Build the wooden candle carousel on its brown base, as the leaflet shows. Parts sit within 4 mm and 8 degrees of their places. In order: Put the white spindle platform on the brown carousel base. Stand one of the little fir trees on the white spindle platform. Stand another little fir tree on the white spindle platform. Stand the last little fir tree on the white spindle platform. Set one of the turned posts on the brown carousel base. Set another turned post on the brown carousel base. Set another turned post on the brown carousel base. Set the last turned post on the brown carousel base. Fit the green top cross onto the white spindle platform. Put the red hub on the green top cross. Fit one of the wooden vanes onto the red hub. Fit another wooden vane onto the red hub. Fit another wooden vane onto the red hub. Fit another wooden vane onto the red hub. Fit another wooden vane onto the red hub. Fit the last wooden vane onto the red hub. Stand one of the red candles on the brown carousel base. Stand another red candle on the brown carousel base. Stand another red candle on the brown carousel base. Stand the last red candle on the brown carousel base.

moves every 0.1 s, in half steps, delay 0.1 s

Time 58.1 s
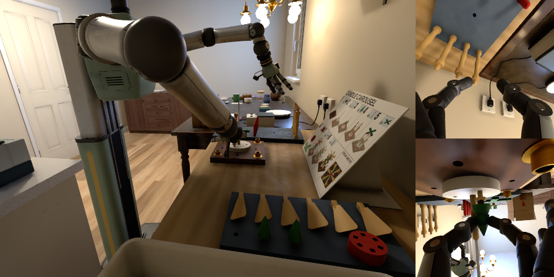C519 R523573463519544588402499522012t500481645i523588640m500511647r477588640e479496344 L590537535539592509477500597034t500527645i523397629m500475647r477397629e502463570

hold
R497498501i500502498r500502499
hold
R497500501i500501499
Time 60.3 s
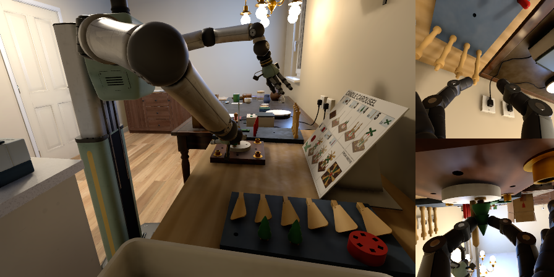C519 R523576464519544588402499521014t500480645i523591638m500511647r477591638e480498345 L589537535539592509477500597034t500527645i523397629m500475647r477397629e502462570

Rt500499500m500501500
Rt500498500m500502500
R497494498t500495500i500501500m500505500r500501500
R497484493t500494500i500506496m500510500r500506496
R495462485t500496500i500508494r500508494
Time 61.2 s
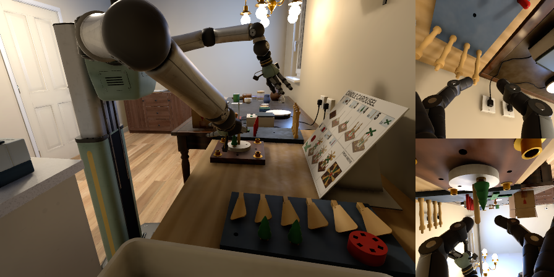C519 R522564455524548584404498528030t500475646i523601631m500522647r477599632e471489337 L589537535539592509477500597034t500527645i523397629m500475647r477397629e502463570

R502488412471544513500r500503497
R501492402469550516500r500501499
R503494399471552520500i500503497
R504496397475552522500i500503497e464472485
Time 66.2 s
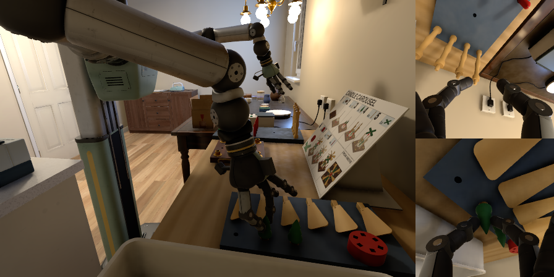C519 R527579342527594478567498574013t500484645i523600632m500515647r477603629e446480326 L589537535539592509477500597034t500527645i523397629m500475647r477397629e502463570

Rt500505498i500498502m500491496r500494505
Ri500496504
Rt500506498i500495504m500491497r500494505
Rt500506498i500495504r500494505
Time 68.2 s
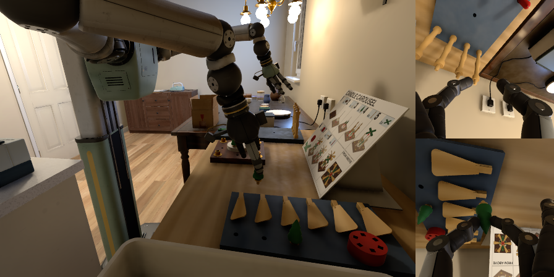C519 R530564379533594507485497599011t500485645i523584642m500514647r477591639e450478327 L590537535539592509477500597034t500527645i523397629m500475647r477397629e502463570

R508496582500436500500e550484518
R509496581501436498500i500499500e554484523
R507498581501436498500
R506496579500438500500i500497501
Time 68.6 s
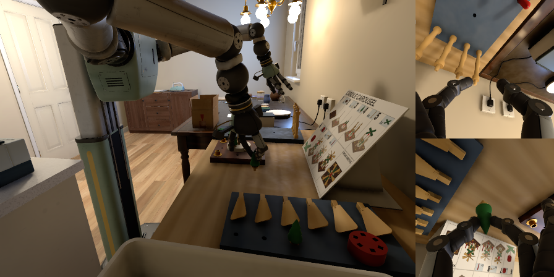C519 R532564397526594522441497581011t500485645i523584642m500514647r477591639e461474332 L590537535539592509477500597034t500527645i523397629m500475647r477397629e502463570

R508498580500436500500
R508498580500436500500
R508500580500436500500
R508498582500436500500e577482558
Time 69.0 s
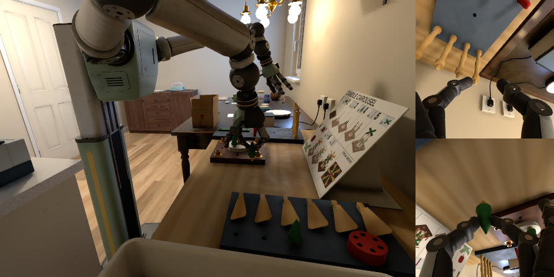C519 R534565414512594531410497543011t500485645i523582643m500514647r477591639e475472340 L590537535539592509477500597034t500527645i523397629m500475647r477397629e502463570

R508498582500436500500e577482566
R509496585501436498500e575482573
R509498585501436498500
R510498588500436500500
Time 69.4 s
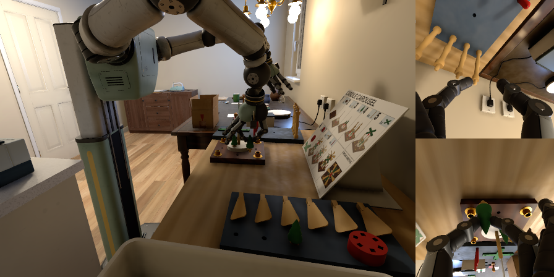C519 R535565433495594533400497496011t500485645i523582643m500514647r477591639e491468356 L590537535539592509477500597034t500527645i523397629m500475647r477397629e502463570

R508500591498436499500
R508500594498436499500
R509500597498436499500
R510502600501438498500
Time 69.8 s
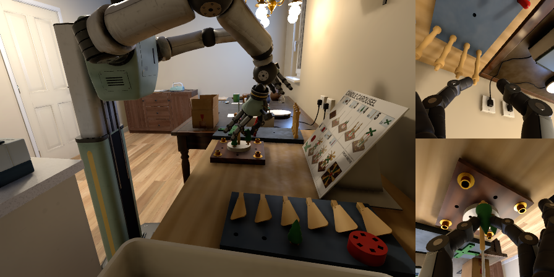C519 R537565454480594526414496449011t500485645i523582643m500514647r477591639e505465381 L590537535539592509477500597034t500527645i523397629m500475647r477397629e502463570

R509506590501448498500
R505512573499460497500
R502518543499478497500
R501522514500492500500
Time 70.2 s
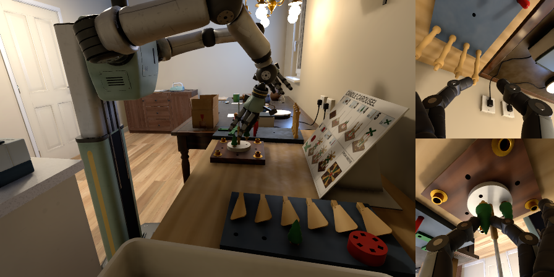C519 R539568470473595519434496425011t500485645i523582643m500514647r477591639e511466403 L590537535539592509477500597034t500527645i523397629m500475647r477397629e502463570

R500514500
hold
hold
hold
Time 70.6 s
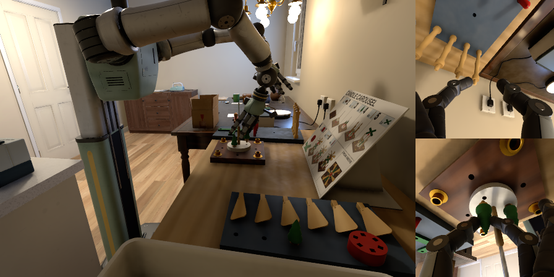C519 R539570470473594519434496425011t500485645i523582643m500514647r477591639e511467404 L590537535539592509477500597034t500527645i523397629m500475647r477397629e502463570

hold
R497500498
hold
R496504495498500499500
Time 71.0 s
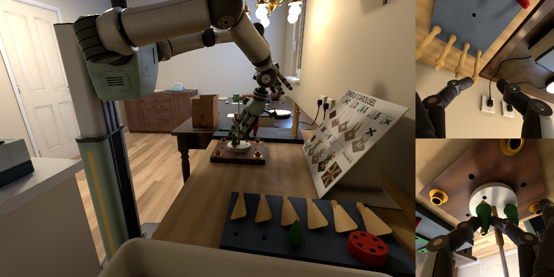C519 R539570470473594519434496425011t500485645i523582643m500514647r477591639e511467404 L590537535539592509477500597034t500527645i523397629m500475647r477397629e502463571

R497506493e500496512
R496508495e501502510
R497506498
R497506498
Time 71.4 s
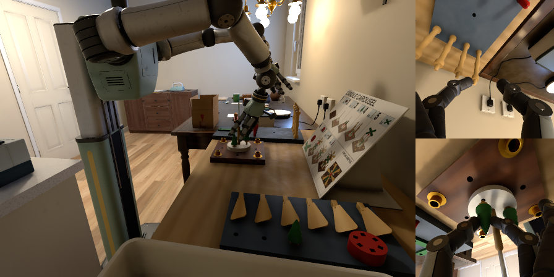C519 R538572470473595518434496425011t500485645i523582643m500514647r477591639e511467405 L589537535539592509477500597034t500527645i523397629m500475647r477397629e502462571

R498504496
R498506496
R498504499
hold
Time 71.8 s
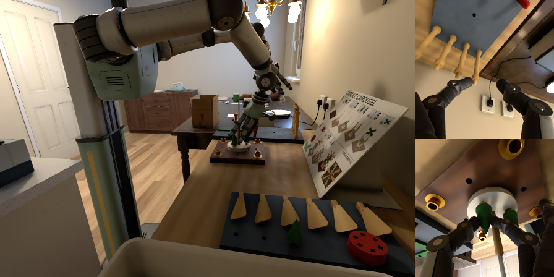C519 R539574469473595518434496425011t500485645i523582643m500514647r477591639e511468405 L590537535539592509477500597034t500527645i523397629m500475647r477397629e502462571

hold
R497498498
hold
R497502498m500490496
R497508498
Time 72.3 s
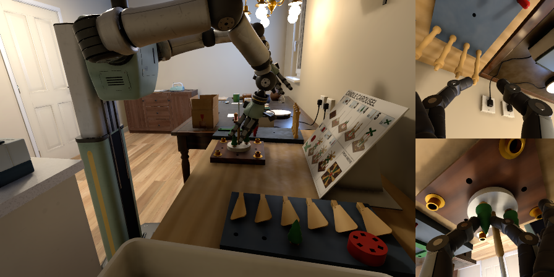C519 R538574469473595518434496425011t500485645i523582643m500514647r477591639e511468405 L590537535539592509477500597034t500527645i523397629m500475647r477397629e502462571

R498510499
R498504499
hold
hold
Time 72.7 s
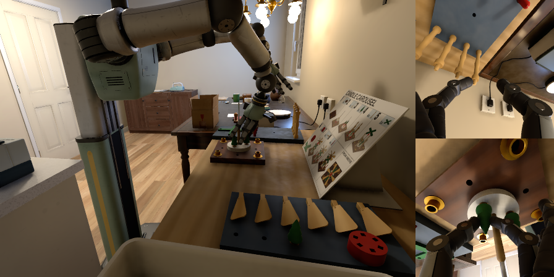C519 R538575470473595518434496425011t500485645i523582643m500514646r477591639e511469405 L590537535539592509477500597034t500527645i523397629m500475647r477397629e502462571

hold
hold
R496500495
R495502492
hold
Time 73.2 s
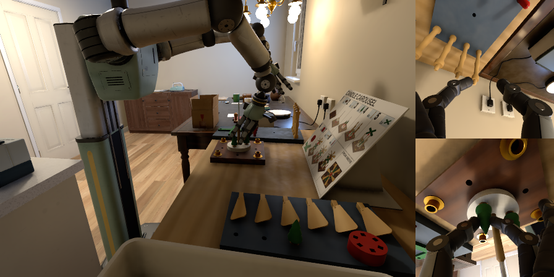C519 R538575469473595518434496425011t500485645i523582643m500514646r477591639e511469404 L590537535539592509477500597034t500527645i523397629m500475647r477397629e502462571

R497500498499500502500
R497500498
hold
Rt500505498m500492497
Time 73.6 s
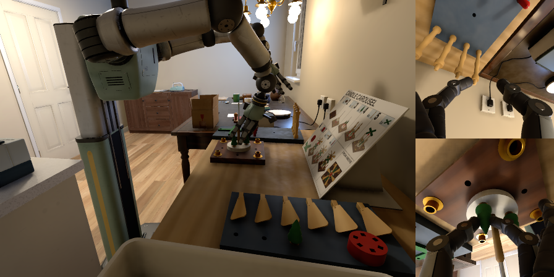C519 R538575469473595518434495425011t500485645i523582643m500514646r477591639e511469405 L590537535539592509477500597034t500527645i523397629m500475647r477397629e502462571

R497502498t500502499m500497499
Rt500499500m500501500
R497502498
Rt500499500m500501500
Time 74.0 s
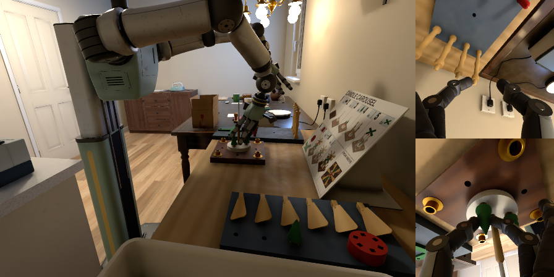C519 R538575469473595518434495425013t500484645i523582643m500515647r477591639e511469405 L589537535539592509477500597034t500527645i523397629m500475647r477397629e502462571

Rt500499500
Rt500498500m500502500
R497494498t500493500i500505498m500506500r500503498
R498486499t500491500i500511494m500508500r500506495
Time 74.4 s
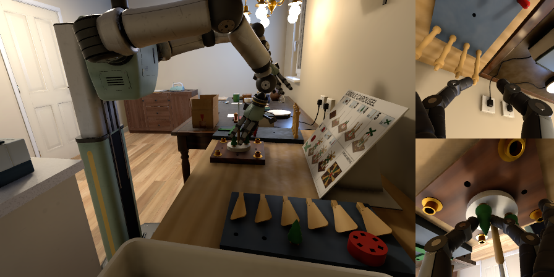C519 R538576469473595517434495425017t500482645i523582643m500517647r477591639e511469405 L590537535539592509477500597034t500527645i523397629m500475647r477397629e502462571

R502466497t500494500i500513492m500505500r500509493
R503446495i500513491
R501444482501506498500i500511492r500507494
R498460461500514500500t500501500i500508494
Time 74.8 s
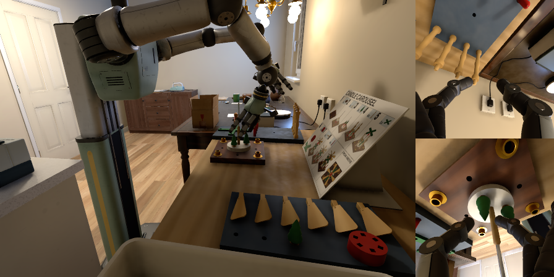C519 R539566467474595518433495426029t500475645i523598633m500522647r477599633e510463402 L590537535539592509477500597034t500527645i523397629m500475647r477397629e502462571

R498478431500530500500r500504497
R499488406500548500500
R496496395500558500500
R494498398498558499500
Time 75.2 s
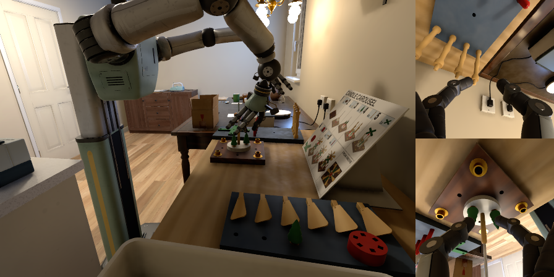C519 R540563449481595525413496451028t500476645i523602630m500522647r477602630e504464379 L590537535539592509477500597034t500527645i523397629m500475647r477397629e502462570

R494500405498558499500e453510401
R496500411498560499500e449510411
R496500414498558499500e447512418
R495500415500558500500i500500499e446516427
